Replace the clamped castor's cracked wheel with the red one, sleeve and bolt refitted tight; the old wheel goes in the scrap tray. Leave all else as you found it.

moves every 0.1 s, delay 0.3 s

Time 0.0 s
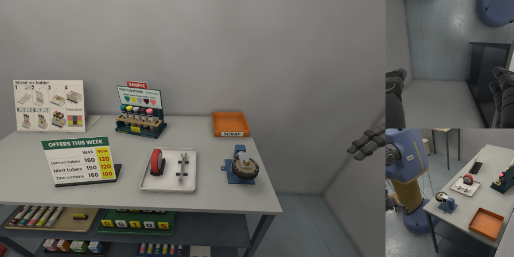C535 R651584341499600500400499507152t500408677i515590678m485590678e673473236 E504535

R499498499
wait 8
Rt500501500i500499500m500499500
R498497499t500509500i500491500m500491500e498497500
R498496499t500512500i500488500m500488500e495492500
Rt500511499i500489499m500489499e496495500
R499498499t500508499i500490499m500490499
Rt500506500i500489500m500489500
Rt500506500i500488500m500488500
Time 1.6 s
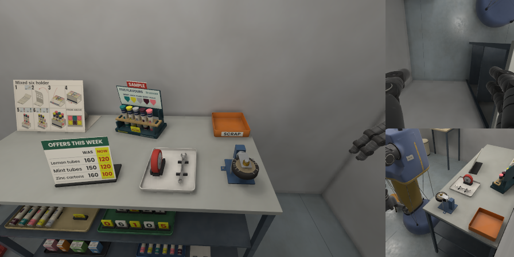C535 R651584341499600500400499507148t500414677i515584679m485584679e671470236 E504535

Rt500506500i500488500m500488500
Rt500507500i500488500m500488500
R498497499t500508500i500488500m500488500
R497496498t500509500i500488500m500488500
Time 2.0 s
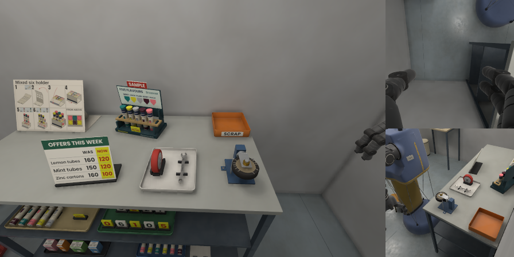C535 R651584341499600500400499507119t500426677i515568678m485568678e670470236 E504535

Rt500509500i500488497m500488497
Rt500509500i500488492m500488492
Rt500509500i500487486m500487486
Rt500510500i500488486m500488486
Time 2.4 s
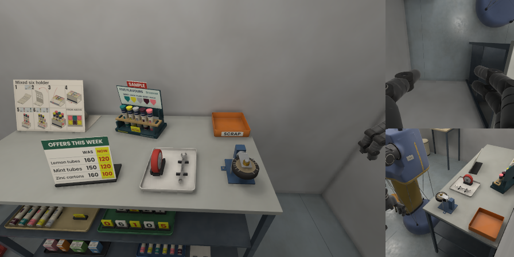C535 R651583341499600500400499507095t500435677i515553678m485553678e670470236 E504535

Rt500510497i500489490m500489490
Rt500512490i500490495m500490495 B500501500
Rt500512485i500491498m500491498 B501506502
Rt500512486i500488500m500488500 B502513506
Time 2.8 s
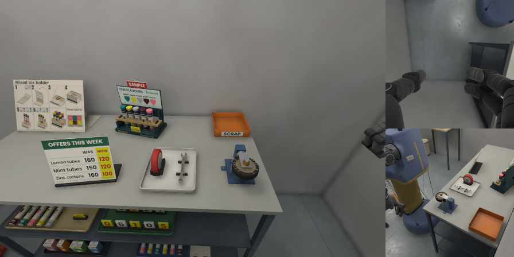C535 R650583341499600500400499507066t500447677i515536665m485536665e670470236 E504535

Rt500510491i500495500m500495500 B503522510
Rt500508496i500495500m500495500 B505530513
Rt500506499i500497500m500497500 B506538516
Rt500505500 B506545520
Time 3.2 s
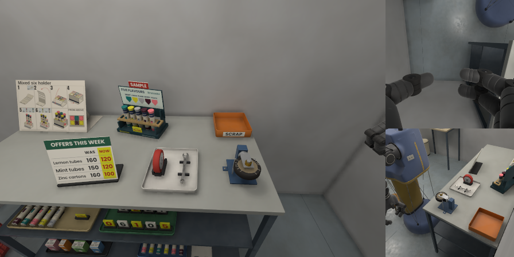C535 R650583341499600500400499507038t500463662i515524660m485524660e669470236 E504535

Rt500507500 B507552523
Rt500506500 B508558525
Rt500506500 B509562527
Rt500501500 B509565529
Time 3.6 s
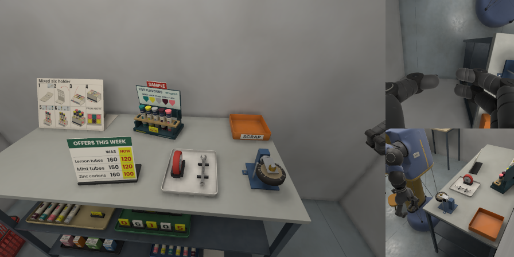C535 R650583341499600500400499507024t500472658i515519660m485519660e669469236 E504535

Rt500501499i500498499m500498499 B509568530
Rt500500499i500499500m500499500 B509570530
Rt500503499i500498499m500498499 B509570530
Rt500504499i500497499m500497499 B509569530
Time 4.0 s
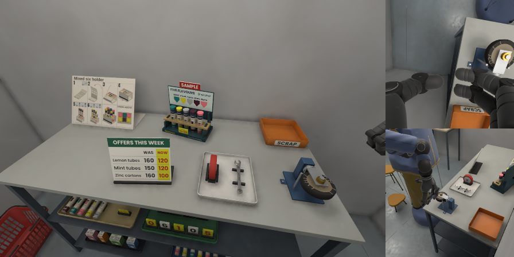C535 R650583341499600500400499507017t500478659i515518660m485518660e670469236 E504535

Rt500502501i500501500m500501500 B509567530
Ri500502501m500502501 B509564528
B508561526
B508556524
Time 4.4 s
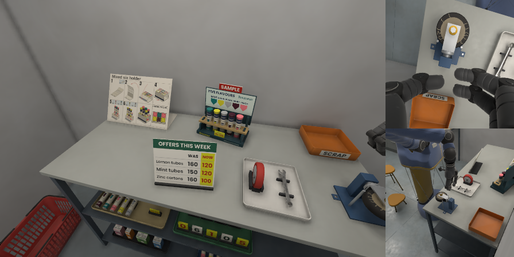C535 R650583341500600500400500507013t500480657i515516659m485516659e670469235 E504535

B507550522
B506543519
B505535516
B504527512
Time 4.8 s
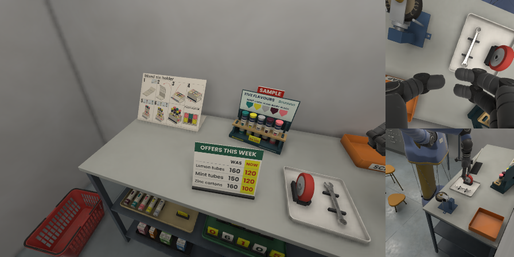C535 R651583341500600500400500507014t500481659i515518660m485518660e671470235 E504535

B503520508
B502511505
hold
hold
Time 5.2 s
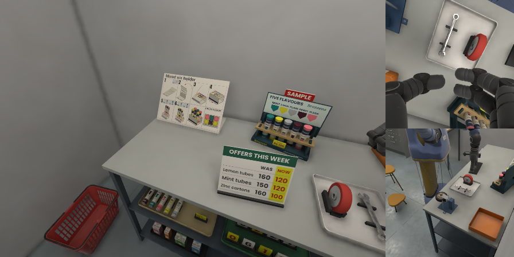C535 R651583341500600500400500507015t500481659i515518660m485518660e671470235 E504535

hold
hold
hold
R498498499 E494500
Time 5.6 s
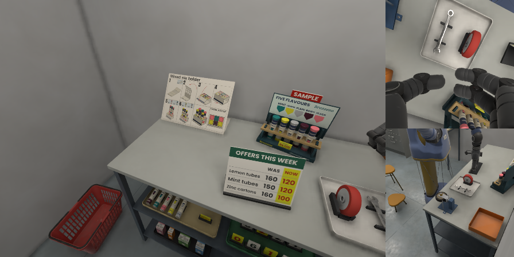C535 R651583341499600500400499507015t500481659i515518660m485518660e671470235 E504535

E475500
E445499
E411498
E382498
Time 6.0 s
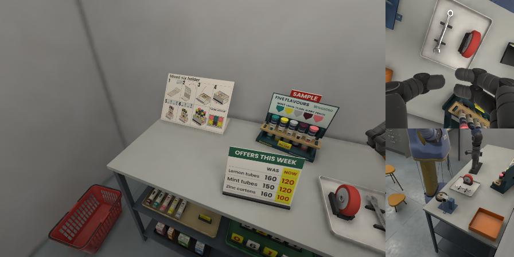C535 R650583342500600500400500506015t500481659i515518660m485518660e670469236 E504535

E362497
E353497
E357497
E373498
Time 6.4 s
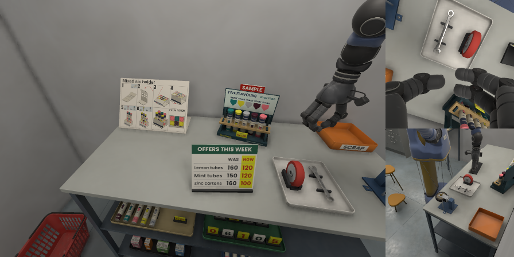C535 R607583382499600500403499475015t500481659i515518660m485518660e659470288 E486535

E401499
E436499
hold
hold
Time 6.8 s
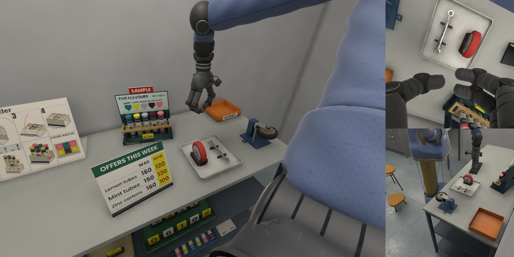C534 R499583415499600500435499424015t500481659i515518660m485518660e595470368 E451534

hold
hold
hold
hold
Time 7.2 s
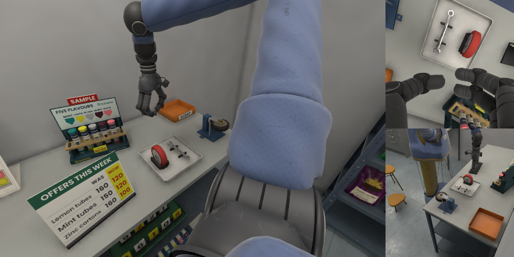C534 R458583410500600500453499412015t500481659i515518660m485518660e563470386 E438534

R507499501500504500500
R516500503500508500500e512499495
R526501506500513500500e518495489
R534501508501517500500e525502491
R536502510501518500500e530512496
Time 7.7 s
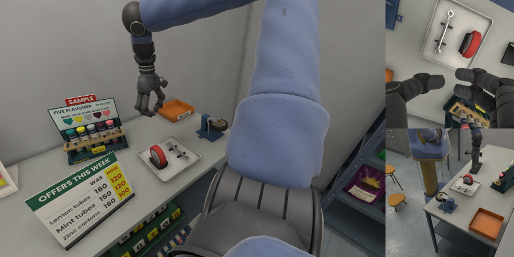C534 R459584411500600499452499413015t500481659i515518660m485518660e563470386 E438534

R536502510500518500500e525504491
R536502510500518499500e520494484
R536501510501518499500e521497486
R536501510501519499500e524506491
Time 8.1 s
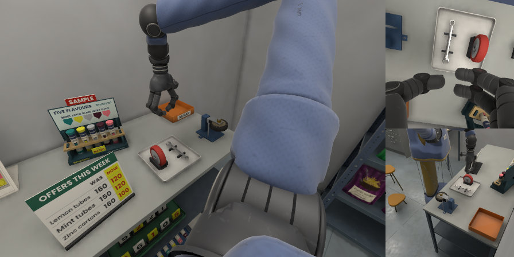C534 R471585415499600500433499426015t500481659i515518660m485518660e574471382 E438534

R536502510500519499500e525509493
R536503510500518499500e523509492
R536502510500518499500e522507491
R536501510501518499500
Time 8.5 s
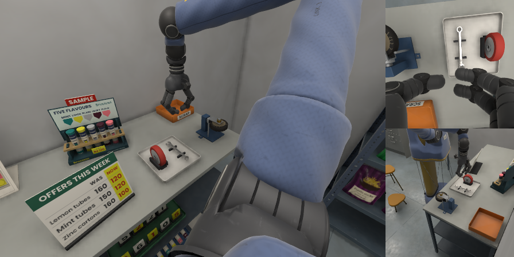C534 R487586420499600500415499447015t500481659i515518660m485518660e585471375 E438534

R536501510501518499500
R536502509500518499500
R535502509500518499500
R533503510501516499500
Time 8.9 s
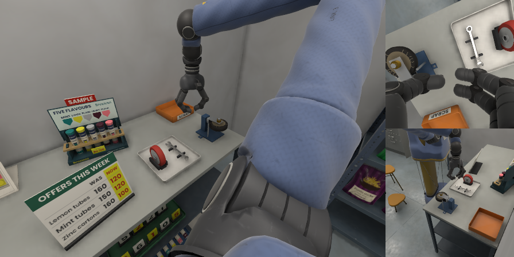C534 R502588425499600500404499473015t500481659i515518660m485518660e595474370 E438534

R531503509501514500500
R529504507500511500500
R527504506500509499500
R523505506501506499500
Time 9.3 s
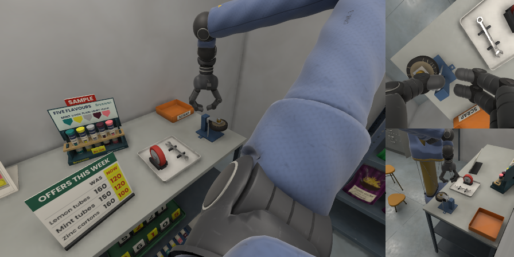C534 R517590430500600500400500499015t500481659i515518660m485518660e603476365 E438534

R520506505
R518507505500501499500
R516507504
R513506503
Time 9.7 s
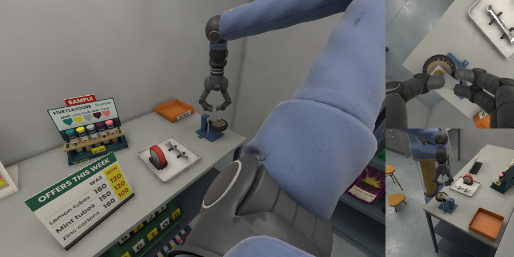C534 R529592433500600500401500513015t500481659i515518660m485518660e608477361 E438534

R510503501
R505500500
R501499499
hold
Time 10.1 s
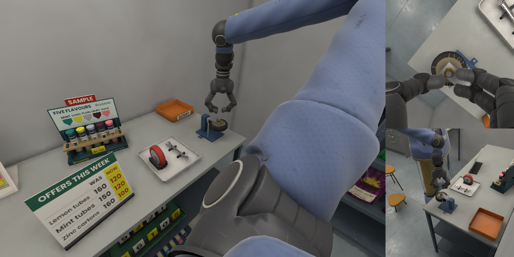C534 R536596435500600499401500513015t500481659i515518660m485518660e610478360 E438534

hold
R500498499
hold
hold
R499498499
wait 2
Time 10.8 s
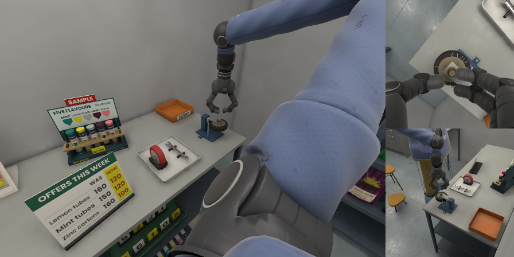C534 R537597436500600500401500513015t500481659i515518660m485518660e610478360 E438534

hold
R500501499501511500500
R500504500501523501500
R501506501500535501500
R502508501500544500500
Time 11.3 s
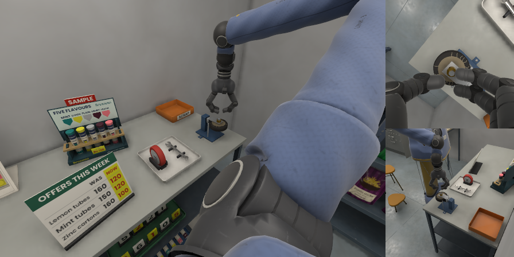C534 R537596436500600500401500513015t500481659i515518660m485518660e610478360 E438534

R501509501500547500500
R500509501500548500500
R500509501501548500500
R501509501501548500500
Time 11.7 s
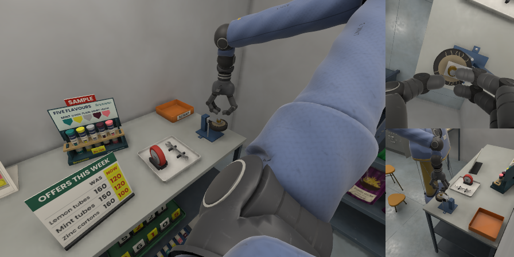C534 R537600437500600500419500559015t500481659i515518660m485518660e613484362 E438534

R501508500500544500500e499507506
R500506500500536500500e492492503
R500503500500524499500e493492502
R500500499501511500500
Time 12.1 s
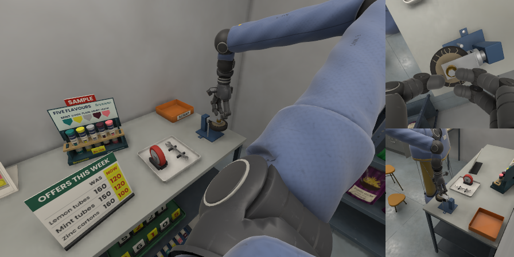C534 R538604438499600500478500598015t500481659i515518660m485518660e616491365 E438534

hold
hold
hold
hold
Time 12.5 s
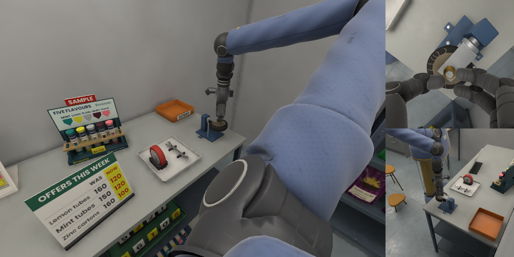C534 R538606438500600500516500599015t500481659i515518660m485518660e614489365 E438534

hold
R500500498
R501502498
R501504498
R500504499
